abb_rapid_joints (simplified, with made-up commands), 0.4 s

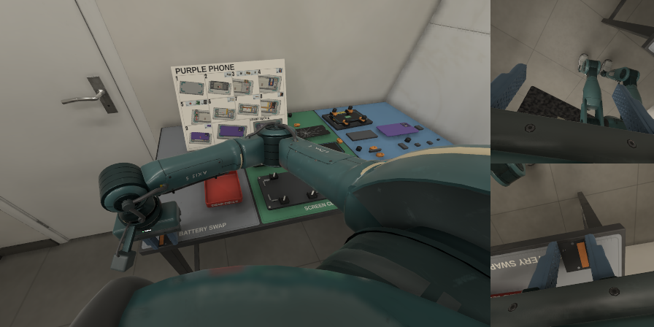R joints 68 12 -83 106 -110 98 108, 352 24 41, 1 0 -100, 30 95 0, 33. L joints 106 72 -78 116 -72 112 -132, 356 326 273, 0 0 -100, 0 -100 0, 110. Torso joints 403. Base. Head -32 45. Camera 99 -43 481, 60 -37 -71, -53 -85 0
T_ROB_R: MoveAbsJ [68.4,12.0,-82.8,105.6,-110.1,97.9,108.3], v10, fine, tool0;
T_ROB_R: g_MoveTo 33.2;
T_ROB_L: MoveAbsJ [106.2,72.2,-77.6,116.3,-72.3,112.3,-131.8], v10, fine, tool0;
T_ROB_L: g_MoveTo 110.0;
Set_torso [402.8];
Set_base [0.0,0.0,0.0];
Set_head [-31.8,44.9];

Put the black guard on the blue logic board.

T_ROB_R: MoveAbsJ [70.0,28.1,-78.4,121.3,-104.1,100.7,102.8], v300, fine, tool0;
T_ROB_R: g_MoveTo 29.0;
Set_base [0.1,-0.2,0.0];
Set_head [-31.6,44.9];
